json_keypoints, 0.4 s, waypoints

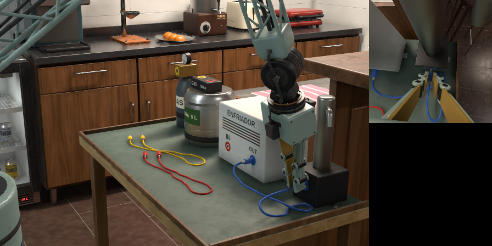R 862 32 69, 28 14 -95, 0 -99 -14, 14. Camera -11 -1033 651, 43 85 -30, 89 -46 -1
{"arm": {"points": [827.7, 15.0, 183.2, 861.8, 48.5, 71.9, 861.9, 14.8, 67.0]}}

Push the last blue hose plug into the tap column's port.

{"arm": {"points": [824.2, 15.4, 181.8, 861.1, 53.1, 71.8, 860.8, 9.5, 65.6]}}
